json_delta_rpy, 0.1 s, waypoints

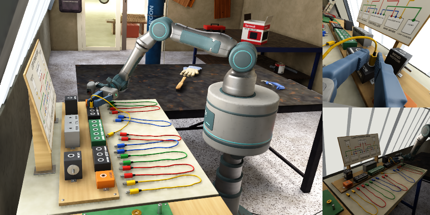R 735 -52 68, 57 81 -13, 82 -58 0, 20. Base. Camera 630 1396 655, -15 -91 -38, -99 13 7

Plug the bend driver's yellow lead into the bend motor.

{"arm": {"position": {"x": -2.1, "y": -7.3, "z": 2.4}, "rotation": {"roll": -0.1, "pitch": -0.2, "yaw": -0.1}}, "base": {"forward": 0.7, "left": 0.9, "turn_left": 0.0}}
